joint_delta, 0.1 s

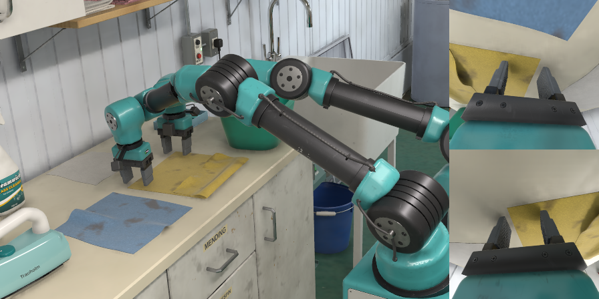R joints -17 72 38 -17 78 102, 824 -48 921, -3 5 -100, -99 -17 2, 55. L joints -9 57 62 -14 63 114, 788 174 923, 0 -12 -99, 99 15 -2, 55. Camera -382 1383 1635, 54 -76 -36, -83 -56 -7

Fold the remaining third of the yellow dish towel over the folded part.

R502503507499489501500 L501506503499491501500
